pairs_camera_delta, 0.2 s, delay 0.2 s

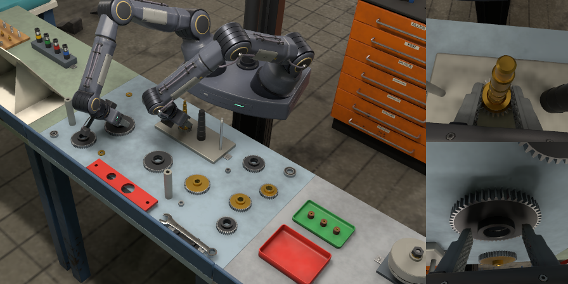R -340 -77 1862, 30 23 93, -85 -39 37, 61. L -101 -70 1842, 37 27 89, 76 46 -46, 35. Base. Camera 1246, 3 -73 -68

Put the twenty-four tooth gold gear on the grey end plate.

R: position x=+0 y=+0 z=+0 rotation rx=+0.1 ry=+0.1 rz=-0.1 grip=-43 | L: position x=+1 y=+2 z=+1 rotation rx=+0.0 ry=+0.1 rz=-0.1 grip=+12 | base forward=+0 left=+0 turn_left=+0.0
